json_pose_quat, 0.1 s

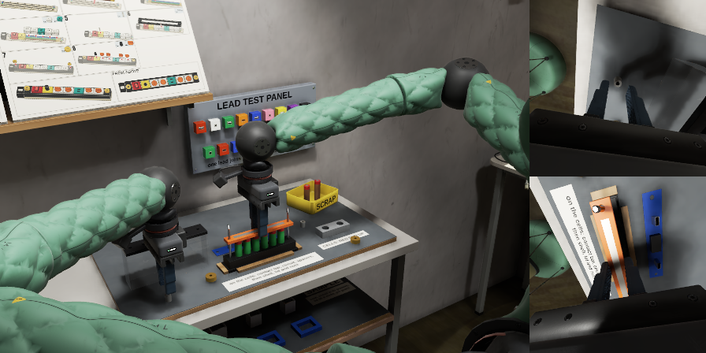R 748 -20 93, 0 0 -100, 98 -18 0, 21. L 747 224 56, 0 0 -100, 98 -18 0, 27. Camera -71 626 656, 72 -58 -39, -64 -77 -3
{"right": {"position": [0.748, -0.020, 0.093], "rotation": [0.001, -0.767, -0.642, 0.000], "gripper": 0.021}, "left": {"position": [0.747, 0.224, 0.056], "rotation": [0.002, -0.768, -0.641, -0.001], "gripper": 0.027}}

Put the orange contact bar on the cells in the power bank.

{"right": {"position": [0.747, -0.021, 0.093], "gripper": 0.036}}
